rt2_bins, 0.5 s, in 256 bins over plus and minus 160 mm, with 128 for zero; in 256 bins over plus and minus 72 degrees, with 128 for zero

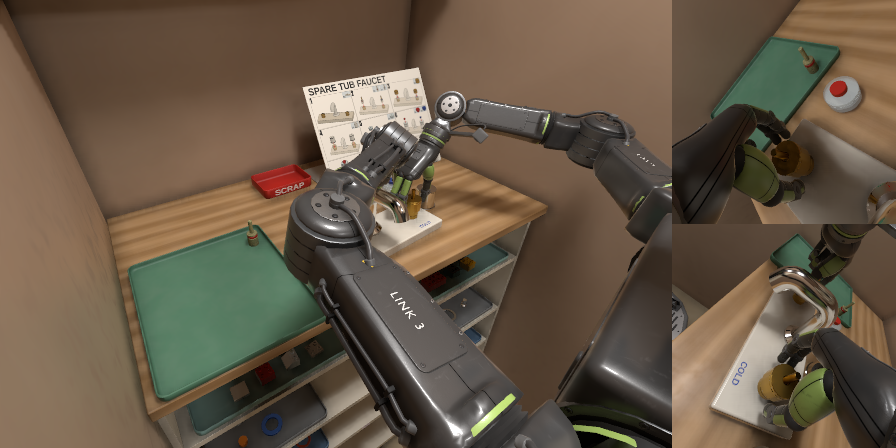R 513 -270 64, -1 0 -100, 15 99 0, 54, tips 15 12 124, 24 81 125, 6 82 125, -10 40 66, -22 39 59. L 536 -39 68, -1 1 -100, -53 -85 0, 54, tips 15 -12 125, 24 -82 126, 7 -82 125, -10 -40 66, -21 -39 60. Base. Camera 111 354 505, 60 -56 -57, -69 -72 -1

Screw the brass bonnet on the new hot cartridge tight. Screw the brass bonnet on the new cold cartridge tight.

0 128 127 128 128 128 125 193 128 134 128 128 121 128 128 121 128 128 128 128 128 128 128 128 128 128 128 128 125 161 128 122 128 128 133 128 128 135 128 128 128 128 128 128 128 128 128 128
